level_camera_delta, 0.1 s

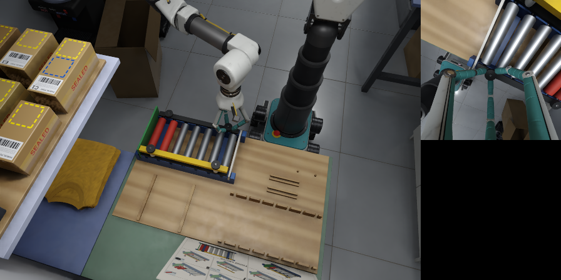R 47 904 563, 0 100 0, -95 0 32, 23, tips 0 -18 198, 14 8 199, -16 9 199. Base. Camera 1765, -1 87 49, 100 2 0

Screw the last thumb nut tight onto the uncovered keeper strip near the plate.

R500499501500501501485t500514495i480493492m519486492 B500500500
